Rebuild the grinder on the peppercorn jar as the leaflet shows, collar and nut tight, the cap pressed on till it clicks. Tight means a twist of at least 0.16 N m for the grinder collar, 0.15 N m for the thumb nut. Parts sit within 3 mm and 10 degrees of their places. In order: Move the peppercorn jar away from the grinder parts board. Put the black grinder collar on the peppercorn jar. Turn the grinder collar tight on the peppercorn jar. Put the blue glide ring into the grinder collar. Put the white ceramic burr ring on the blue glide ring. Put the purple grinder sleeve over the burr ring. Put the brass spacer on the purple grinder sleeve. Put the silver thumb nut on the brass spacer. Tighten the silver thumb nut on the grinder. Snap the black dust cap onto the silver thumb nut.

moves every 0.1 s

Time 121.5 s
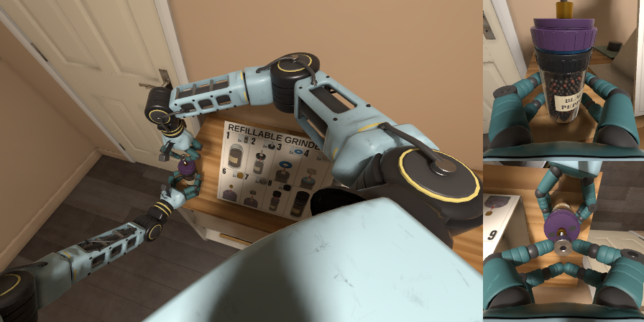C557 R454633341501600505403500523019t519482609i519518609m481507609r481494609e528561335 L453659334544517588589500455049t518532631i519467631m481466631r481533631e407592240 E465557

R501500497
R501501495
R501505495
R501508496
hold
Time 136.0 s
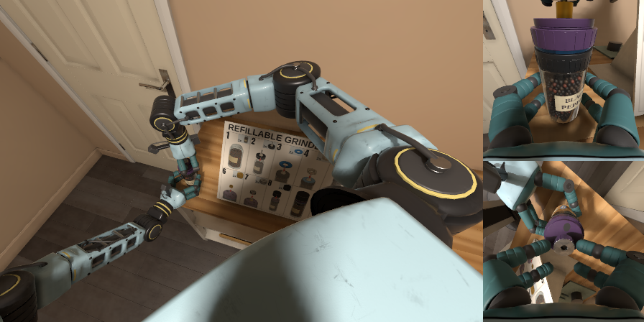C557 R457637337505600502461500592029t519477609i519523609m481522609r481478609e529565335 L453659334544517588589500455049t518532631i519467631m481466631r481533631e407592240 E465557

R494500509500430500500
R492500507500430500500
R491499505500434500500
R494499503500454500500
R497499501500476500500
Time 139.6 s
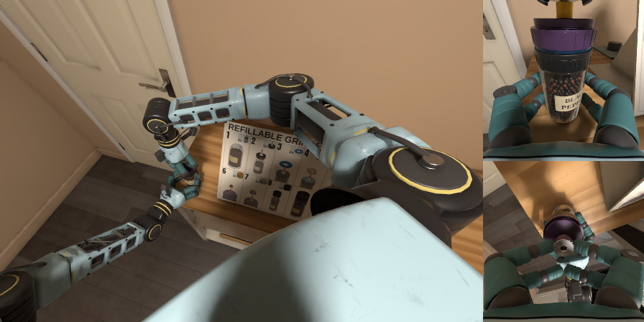C557 R449637332496600496570500428018t519483609i519517609m481509604r481492604e527570333 L453659334545517588589500455049t518532631i519467631m481466631r481533631e407592240 E465557

R494500509500570500500
R497500510500571500500
R499500511500571500500
R502500510500571500500
R504500510501571500500
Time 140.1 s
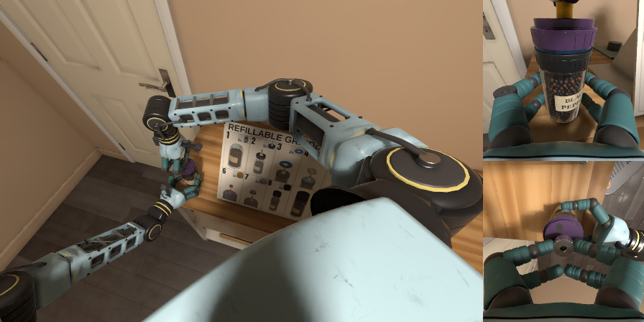C557 R448637336495600501471500404018t519483609i519517609m481509604r481492604e527572332 L453659334545517588589500455049t518532631i519467631m481466631r481533631e407592240 E465557

R506500509501571500500
R507500508500567500500e501502499
R506500505500547500500
hold
R501500500500508500500
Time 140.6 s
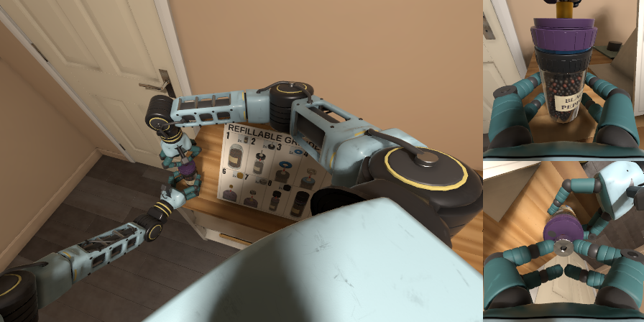C557 R450637339497600504415500448018t519483609i519517609m481509604r481492604e528574332 L453659334545517588589500455049t518532631i519467631m481466631r481533631e407592240 E465557

hold
hold
R500499499500497500500t500504498i500493497r500499501
R499499498500491500500t500501499i500498499r500500501
R497500496500472500500t500499500i500501500m500501500r500499500
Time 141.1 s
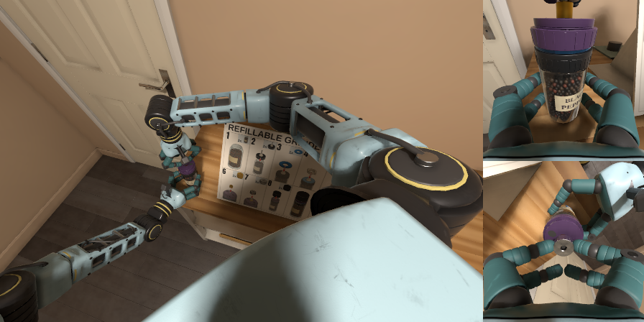C557 R450637339497600504418500443019t519483609i519518609m481509604r481491605e528574332 L453659334544517588589500455049t518532631i519467631m481466631r481533631e407592240 E465557

R495500493500451500500t500497500i500503500m500503500r500497500
R494500491500437500500t500495500i500505500m500506501r500495500
R495500490500431500500t500494500i500506500m500511503r500489503
R497499489500430500500t500495500i500503500m500510503r500490503
R500499489500430501500t500499500m500508503r500491503
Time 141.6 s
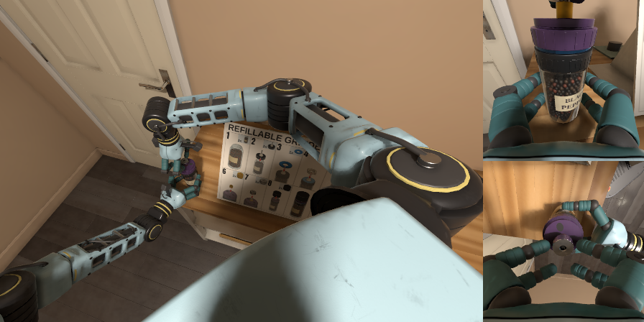C557 R448637335495600500498500400031t519476609i519523609m481518607r481482607e526572332 L453659334544517588589500455049t518532631i519467631m481466631r481533631e407592240 E465557

R503500488500430500500m500505502r500495502
R505500489500430500500i500499500m500503502
R507500490500430500500t500501500r500498501
R509499492500431500500
R510499494499431500500
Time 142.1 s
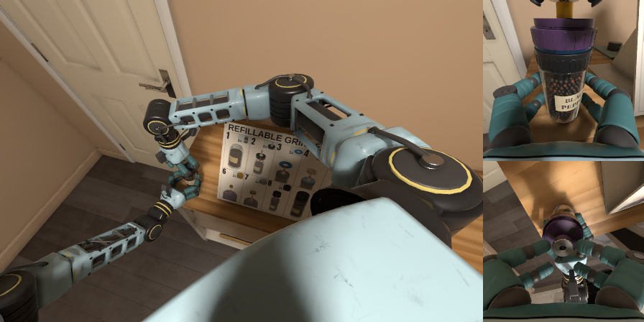C557 R450637331497600496585500448029t519477609i519523609m481522609r481478609e527570333 L453659334544517588589500455049t518532631i519467631m481466631r481533631e407592240 E465557

R511500496499430500500
R511500498500430500500
R512499500500430500500
R511499503500430500500
R511500505500430500500
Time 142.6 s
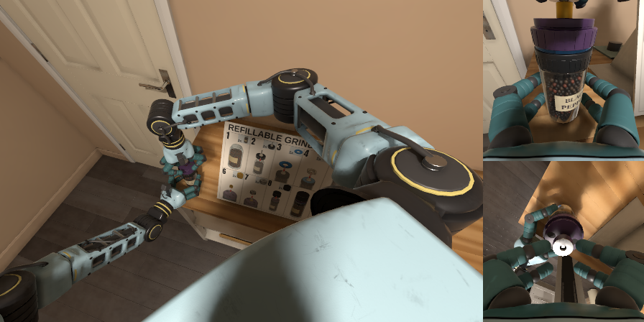C557 R455637331503600496587500548029t519477609i519523609m481522609r481478609e529568334 L453659334544517588589500455049t518532631i519467631m481466631r481533631e407592240 E465557

R509500507500430500500
R507500508500430500500
R505500509500430500500
R503499510500430500500
R501499511500430500500
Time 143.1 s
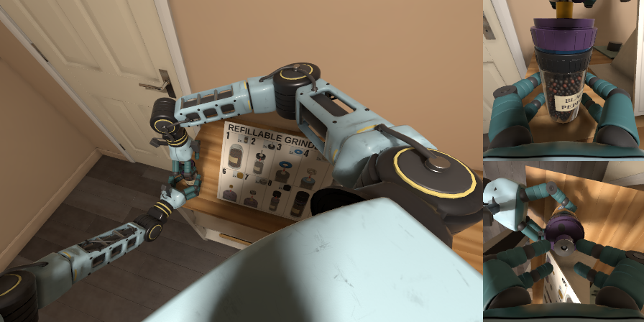C557 R458637335505600500501500600029t519477609i519523609m481522609r481478609e530566335 L453659334544517588589500455049t518532631i519467631m481466631r481533631e407592240 E465557

R498499511500430499500
R496500510500430499500
R494500509500430500500
R492500507500430500500
R491499505500434500500
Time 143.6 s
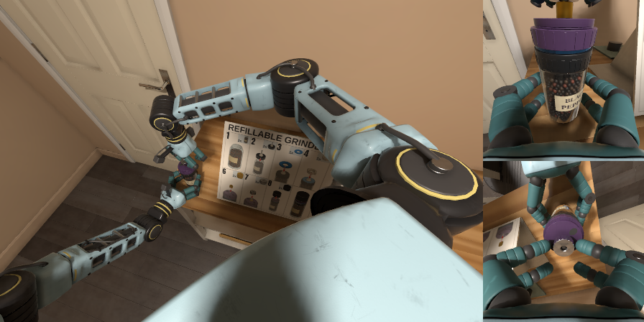C557 R455637339503600504414500551029t519477609i519523609m481522609r481478609e528564335 L453659334544517588589500455049t518532631i519467631m481466631r481533631e407592240 E465557

R494499503500454500500
R497500501500476500500
hold
hold
hold
Rt500505500i500495500m500495500r500505500
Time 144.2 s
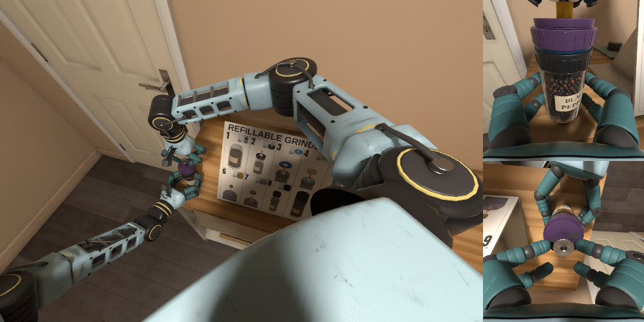C557 R454637340501600505403500522029t519477609i519523609m481522609r481478609e527563334 L453659334544517588589500455049t518532631i519467631m481466631r481533631e407592240 E465557

hold
Rt500505500i500495500m500495500
Rt500505500m500495500r500505500
Rt500501499i500498498m500499499r500501499
Rt500502498i500494496m500496497r500504498
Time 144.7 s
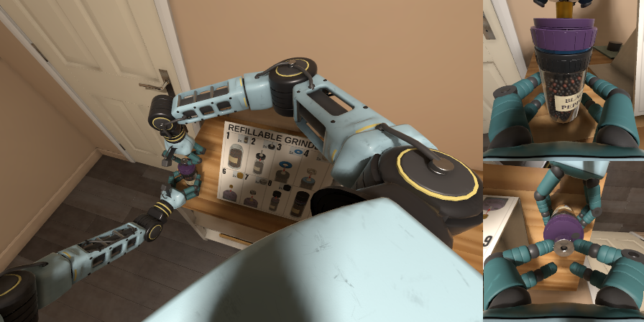C557 R454637340501600505403500523020t519483609i519519610m481516609r481484609e527563334 L453659334544517588589500455049t518532631i519467631m481466631r481533631e407592240 E465557

Rt500504496i500491494m500494495r500505496
Rr500506496
R501499499500504500500t500506497i500491495m500495497r500505497
R504499497500523500500r500503499
R507499495500546500500m500499500
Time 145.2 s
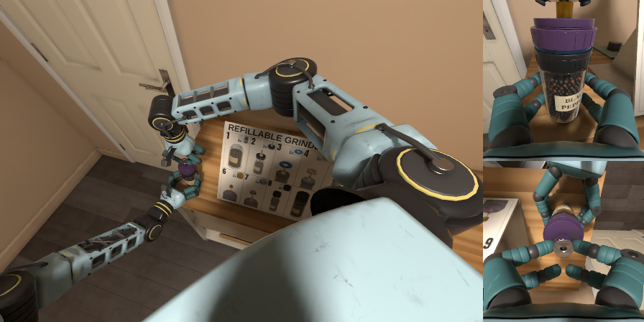C557 R454638339502600505405500530018t519483608i519517609m481510604r481490604e527563334 L453659334544517588589500455049t518532631i519467631m481466631r481533631e407592240 E465557

R509499493500562500500
R509499491500569500500
R507499490500570500500
R505499489500571500500e501503500
R502499488500571500500e500502500
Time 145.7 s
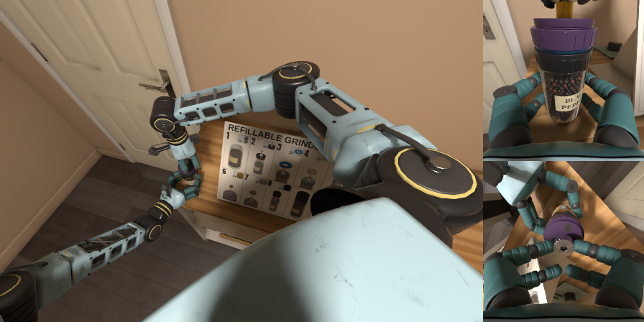C557 R457638336505600501473500596018t519483608i519518609m481510604r481490605e529565335 L453659334544517588589500455049t518532631i519467631m481466631r481533631e407592239 E465557

R500499488500571500500
R498499488500570500500
R496499489500570500500
R493499490500570500500
R492500492501571500500
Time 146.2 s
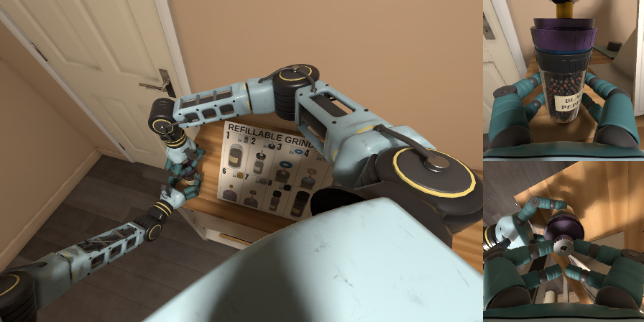C557 R456637331504600496570500571018t519483608i519518609m481510604r481490605e529567334 L453659334545517588589500455049t518532631i519467631m481466631r481533631e407592239 E465557

R490500494501571500500
R490499496500571500500
R489499498500571500500
R489499500500571500500
R490500503500570500500
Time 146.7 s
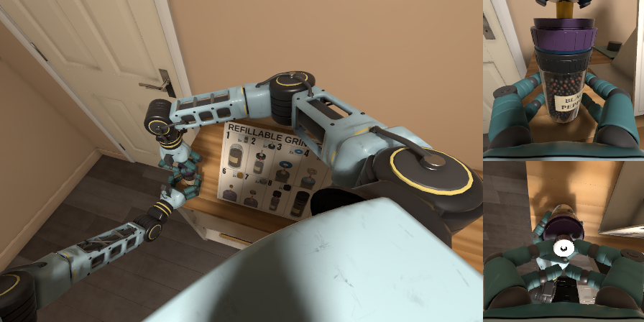C557 R451637330499600495596500473018t519483608i519518609m481510604r481490605e528569333 L453659334545517588589500455049t518532631i519467631m481466631r481533631e407592239 E465557

R491499505501570500500
R493500507501571500500
R494499508501571500500
R497499510500571500500
R499500511500571500500
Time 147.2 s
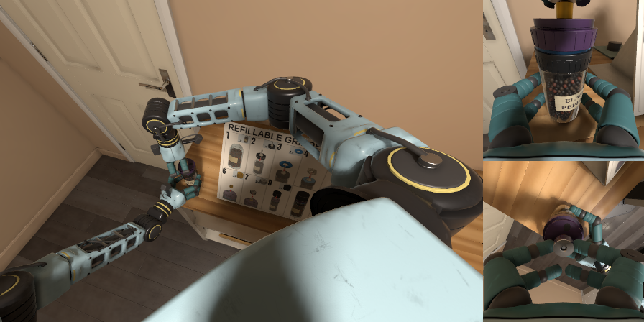C557 R448637333495600498534500406018t519483608i519517609m481510604r481490605e527571332 L453659334545517588589500455049t518532631i519467631m481466631r481533631e407592239 E465557

R502500511500571500500
R504500510501571500500
R506499509501570500500
R507499507501567500500e501501500
R506500505500547500500e501500500
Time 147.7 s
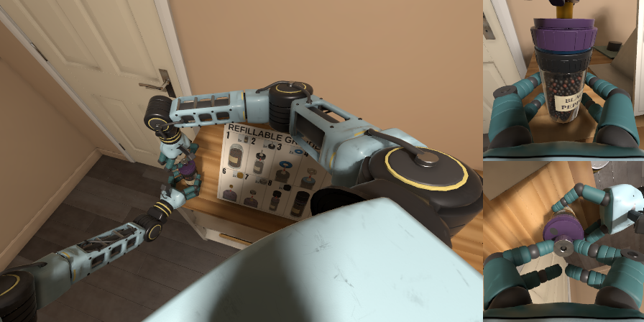C557 R450637338497600504428500431018t519483608i519517609m481510604r481490605e527574332 L453659334545517588589500455049t518532631i519467631m481466631r481533631e407592239 E465557

R503499502500525500500
hold
hold
hold
R500499499500497500500t500504498i500493496 L501501499
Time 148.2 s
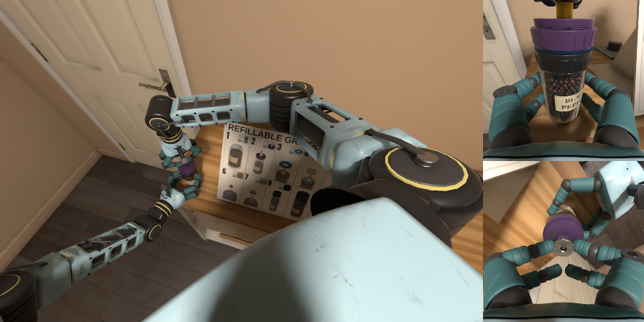C557 R450638339498600504414500449018t519483608i519517609m481510604r481490605e528573332 L453659334544517588589500455049t518532631i519467631m481466631r481533631e407592240 E465557

R499499498500491500500t500501499i500498499 L501500499
R497499496500471500500t500499500i500501500m500501500r500499500
R495500493500451500500t500497500i500503500m500503500r500497500 L501499499
R495500490500437500500t500495500i500505500m500506501r500494501
R496499489500432500500t500493500i500507500m500511502r500489502 L501498499
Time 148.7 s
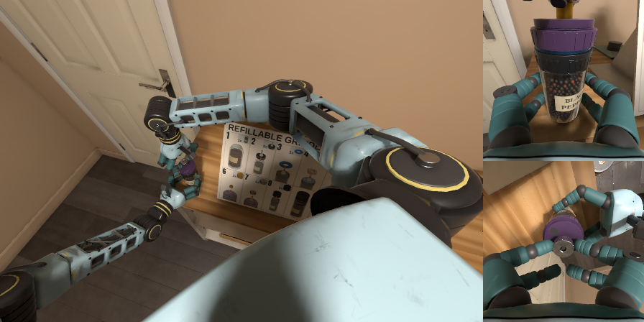C557 R449638337496600503440500420023t519481609i519520609m481511604r481489605e527573332 L453659334544517588589500455049t518532631i519467631m481466631r481533631e407592239 E465557

R498499488500431500500t500495500i500504499m500511503r500489503
R500499488500430500500t500498500m500509503r500491503
R503499488500430500500m500505503
R505499489500430500500m500503502
R507499490500431500500r500499501
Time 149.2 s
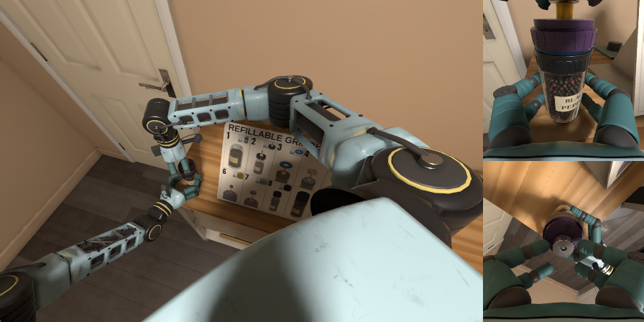C557 R449637332496600498548500412032t519476609i519524608m481523609r481477608e527571332 L453659334545517588589500455049t518532631i519467631m481466631r481533631e407592239 E465557

R509499491500431500500i500500501r500499501
R510499493499430500500
R511500495499430500500
R512499497499430500500
R512499499500431500500
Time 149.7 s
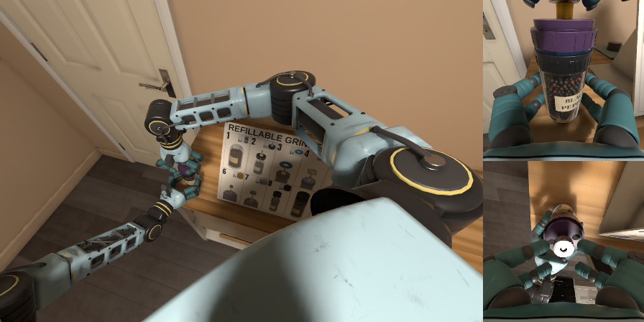C557 R453637330500600494600500498032t519476609i519524609m481524609r481476609e528569333 L453659334545517588589500455049t518532631i519467631m481466631r481533631e407592239 E465557

R512499502500431500500
R511499504500430500500
R509499506500430500500 Li499550474m499551474r499450471
R507499508500430500500
R505500509500430500500
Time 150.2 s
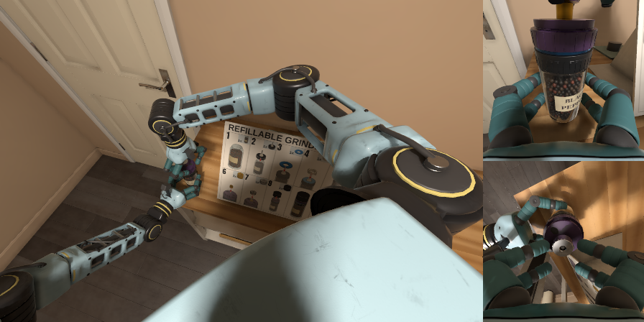C557 R457637332505600497552500585032t519476609i519524609m481524609r481476609e530566334 L453659334545517588589500455049t518532631i519467631m481466631r481533631e407592239 E465557

R503499510500430500500
R501499510500431500500
R499499510500431500500
R497499509500431500500
R495499508500430500500
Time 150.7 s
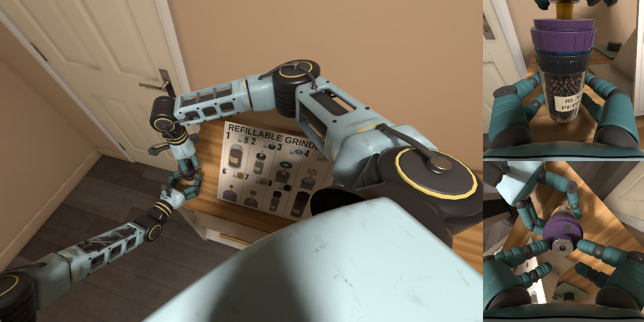C557 R457637337505600502452500588032t519476609i519524609m481524609r481476609e529564334 L453659334545517588589500455049t518532631i519467631m481466631r481533631e407592239 E465557

R492499506500430500500
R491499504500434500500
R494499502500453500500
hold
hold
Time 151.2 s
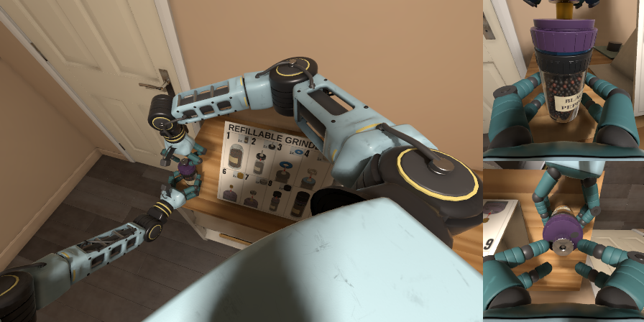C557 R454637339501600505403500525032t519476609i519524609m481524609r481476609e528563334 L453659334545517588589500455049t518532631i519467631m481466631r481533631e407592239 E465557

hold
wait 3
L501498498
R501499498 L502498498
hold
L501498499
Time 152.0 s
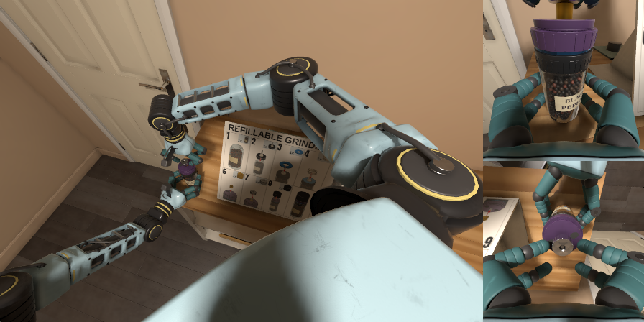C557 R454637339501600505403500524032t519476609i519524609m481524609r481476609e528563334 L453659334545517588589500455049t518532631i519467631m481466631r481533631e407592239 E465557

hold
hold
Rt500505500i500490500m500495500r500505500
hold
Rt500505500i500495500m500495500r500505500
Rt500505500i500498499m500495500r500505500
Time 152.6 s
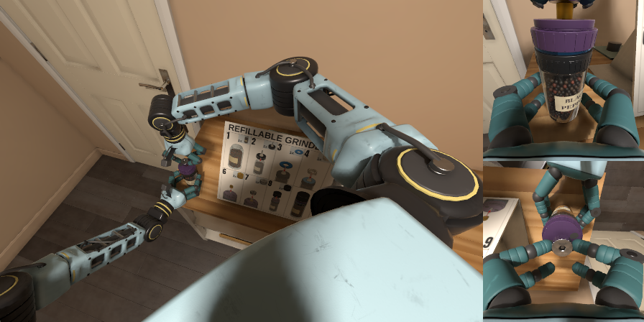C557 R454637339501600505403500524021t519480609i519518610m481519609r481481609e528563334 L453659334545517588589500455049t518532631i519467631m481466631r481533631e407592239 E465557

Rt500499500i500500499m500495500r500505500
Rt500501499i500496498m500499499r500501499
Rt500502498i500493496m500497497r500503497
Rt500506497i500490495m500495496r500505496
R503500497500512500500t500506497i500491495r500506496
R507499496500535500500t500506497i500491495m500495498
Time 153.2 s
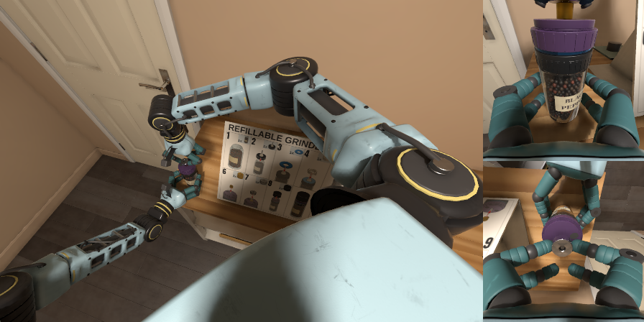C557 R454637339502600505404500527019t519481609i519516609m481513606r481487606e528563334 L453658334545517588589500455049t518532631i519467631m481466631r481533631e407592239 E465557

R509499494500556500500i500491495
R510499492500567500500r500501500
R509499490500570500500
R507499489501571500500e501502500
R504500488500571500500
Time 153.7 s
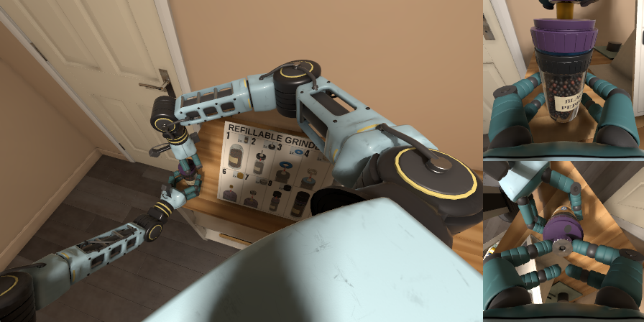C557 R458637336505600502464500593018t519482609i519516609m481510605r481489605e530564334 L453658334545517588589500455049t518532631i519467631m481466631r481533631e406592239 E465557

R502500487500571500500
R500499487500571500500
R497499487500571500500
R495499488500572500500
R493499490500572500500
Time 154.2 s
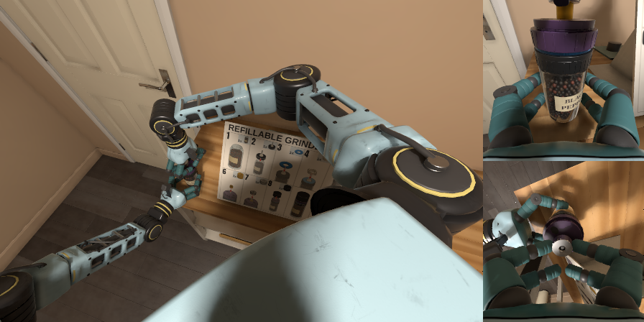C557 R457637331504600497565500576018t519482609i519516609m481510605r481489605e530567334 L453659334545517588589500455049t518532631i519467631m481466631r481533631e407592239 E465557

R491499492500571500500
R490499494500571500500
R489500496500571500500 Li499550474m499551474r499450471
R489500499500571500500 Li499550474m499551474r499450471
R491499500500559500500 Li499550474m499551474r499450471
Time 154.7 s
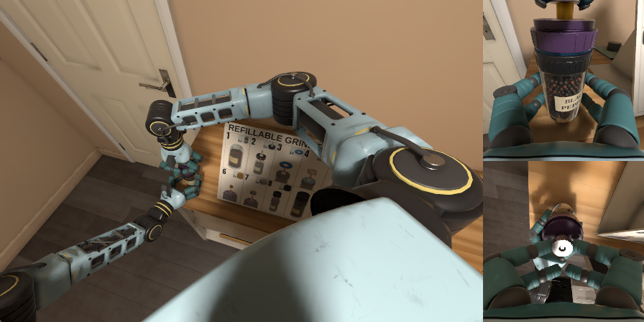C557 R452637329499600494598500480018t519482609i519516609m481510605r481489605e529570333 L453659334545517588589500455049t518532631i519467631m481466631r481533631e407592239 E465557

R495499500500536500500 Li499550474m499551474r499450471
Li499550474m499551474r499450471
Li499550474m499551474r499450471
Li499550474m499551474r499450471
Li499550474m499551474r499450471
Rt500510494i500485490m500495496r500506496 Li499550474m499551474r499450471
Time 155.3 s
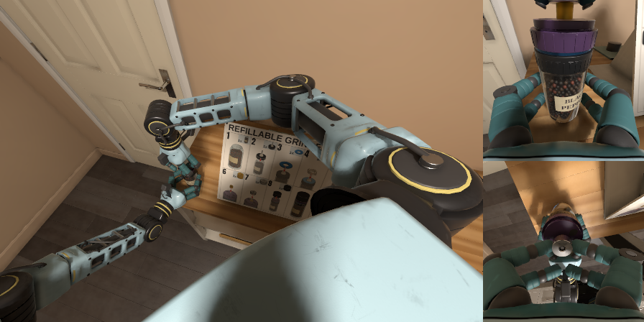C557 R451637329498600495587500451018t519482608i519516609m481510605r481489605e528570332 L453659334545517588589500455049t518532631i519467631m481466631r481533631e407592239 E465557

Rt500515489i500479482m500488490r500513490 Li499550474m499551474r499450471
Rt500516487i500477479m500487488r500514488 Li499550474m499551474r499450471
Rt500517486i500476478m500489491r500511491 Li499550474m499551474r499450471
Rt500517487m500490493r500510493 Li499550474m499551474r499450471
Li499550474m499551474r499450471
Rt500517488i500476478 Li499550474m499551474r499450471
Li499550474m499551474r499450471
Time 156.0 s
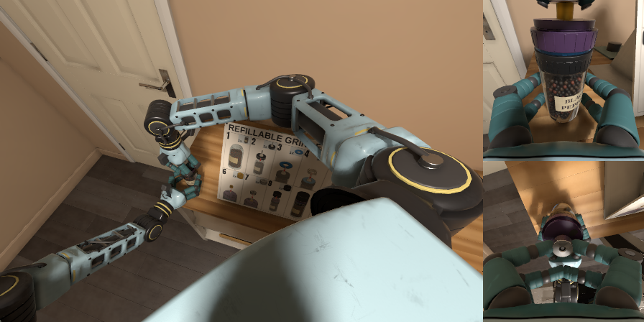C557 R451637329498600495587499451016t519483608i519515609m481505602r481495602e528570332 L453659334545517588589500455049t518532631i519467631m481466631r481533631e407592239 E465557

R499499500501510500500 Li499550474m499551474r499450471
R497499501501528500500 Li499550474m499551474r499450471
R495499503501544500500e497500499 Li499550474m499551474r499450471
R495499504500552500500 Li499550474m499551474r499450471
R496499505500554500500 Li499550474m499551474r499450471
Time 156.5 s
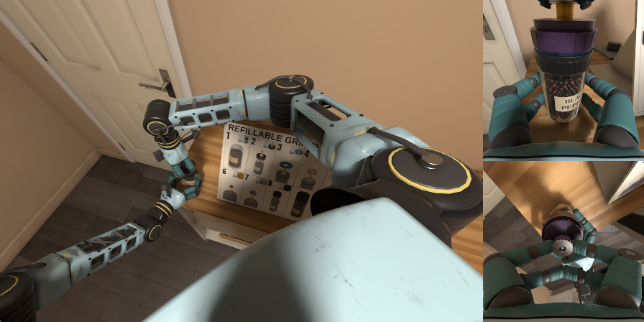C557 R449637331496600497559500419016t519483608i519515609m481505602r481495603e527571332 L453658334545517588589500455049t518532631i519467631m481466631r481533631e407592239 E465557

R497499506500555500500 Li499550474m499551474r499450471
R498499506501555500500 Li499550474m499551474r499450471
R499499507501556500500 Li499550474m499551474r499450471
R501499507501556500500 Li498550474m499551474r499450471
R502499507500556500500 Li498550474m498551474r499450471
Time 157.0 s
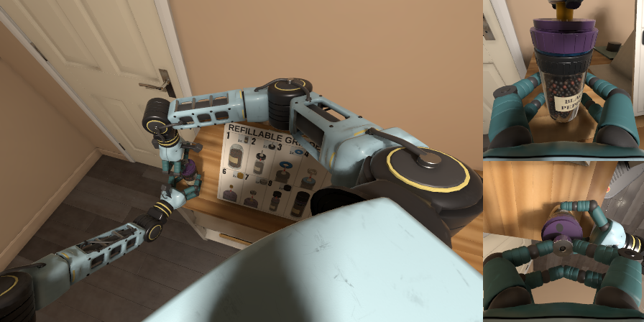C557 R448637334495600501481500402016t519483608i519515609m481505602r481495603e527572332 L453658334545517588589500455049t518532631i519467631m481466631r481533631e406592239 E465557

R503499505500545500500 Li498550474m498551474r499450471
R502499503500528500500 Li498550474m498551474r499450471
Li498550474m498551474r499450471
R501499499 Li498550474m498551474r499450471
Li498550474m498551474r499450471
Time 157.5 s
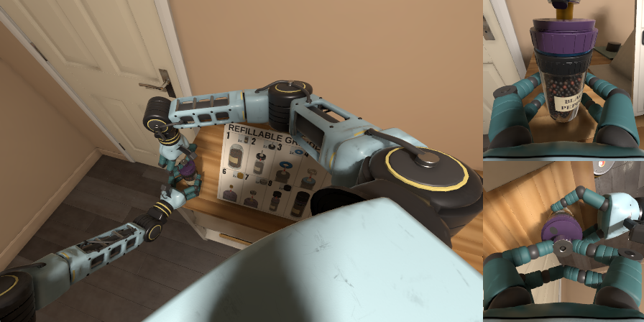C557 R449637336496600502443500418016t518483608i519515609m481505602r481495603e527573331 L453658334545517588589500454049t518532631i519467631m481466631r481533631e407592239 E465557

Li498550474m498551474r498450471
R502499499501509500500 Li498550474m498551474r498450471
R503499502501524500500 Li498550474m498551474r498450471
R504499503500539500500 Li498550474m498551474r498450471
R506499504500546500500 Li498550474m498551474r498450471
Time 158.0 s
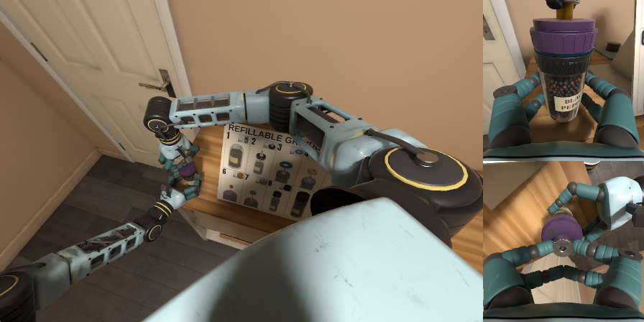C557 R450637337497600504422500438016t518483608i519515609m481505602r481495603e528574331 L453658334545517588589500454049t518532631i519467631m481466631r481533631e407592239 E465557

R505499502500540500500 Li498550474m498551474r498450471
R504499501501525500500 Li498550474m498551474r498450471
Li498550474m498551474r498450471
Li498550474m498551474r498450471
Li498550474m498551474r498450471
Li498550474m498551474r498450471
Rt500509495i500485490m500495496r500505496 Li498550474m498551474r498450471
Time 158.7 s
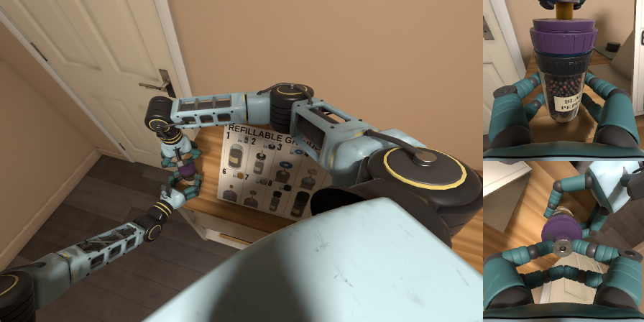C557 R451637338498600505408500462016t518483608i519515609m481505602r481495603e528575331 L453658334545517588589500454049t518532631i519467631m481466631r481533631e407592239 E465557

R500498499t500500501i500500501m500501500r500500499 Li498550474m498551474r498450471
Rt500498500i500502500m500502500r500498500 Li498550474m498551474r498450471
Rt500496499i500504499m500504500r500496500 Li498550474m498551474r498450471
Rt500492501i500509499m500513503r500486503 Li498550474m498551474r498450471
Rt500478514i500523510m500527516r500473516 Li498550474m498551474r498450471
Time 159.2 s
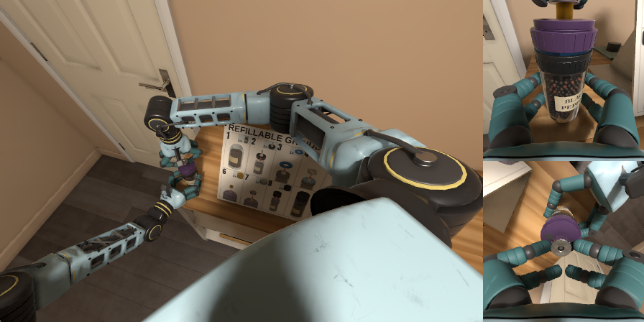C557 R451637338498600505407500462029t518476609i519521610m481513604r481487605e528575331 L453658334545517588589500455049t518532631i519467631m481466631r481533631e407592239 E465557

R501499498t500475519i500520512m500523515r500477515 Li498550474m498551474r498450471
Rt500488510i500514510m500521514r500479514 Li498550474m498551474r498450471
R501493499t500499500m500512506 Li498550474m498551474r498450471
R501482499r500493503 L501500499i498550474m498551474r498450471
R503470503t500502498m500504501r500496501 Li498550474m498551474r498450471
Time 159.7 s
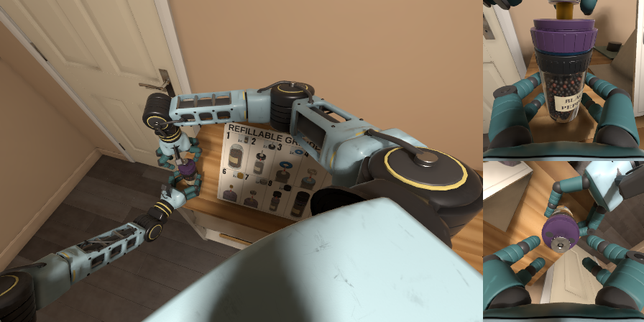C557 R451634338498600505407500463061t519461621i519538621m481537620r481463621e528574331 L453659334545517588589500455049t518532631i519467631m481466631r481533631e407592239 E465557

R506459510499500500500 L501501498i498550474m498551474r498450471
R513459523 Li498550474m498551474r498450471
R519464537498500499500 Li498550474m498551474r498450471
R525473547 Li498550474m498551474r498450471
R528478552498500499500 L500501499i498550474m498551474r498450471
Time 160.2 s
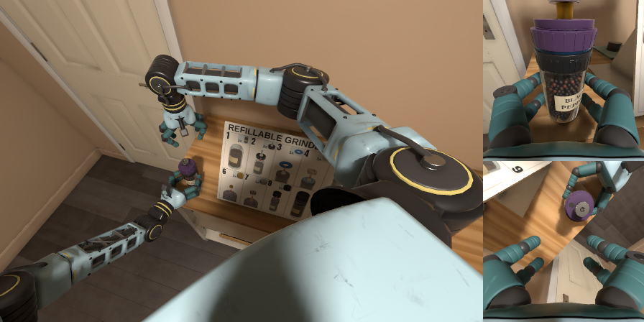C557 R457619352499600503407500462061t519462621i519539621m481538621r481462621e533567335 L453659334545517588589500455049t518532631i519467631m481466631r481533631e407592239 E465557

R533482551498500499500 Li498550474m498551474r498450471
R539487548498500499500 Li498550474m498551474r498450471
R545493542 Li498550474m498551474r498450471
R551500536499500499500 Li498550474m498551474r498450471
R556506528 Li498550474m498551474r498450471
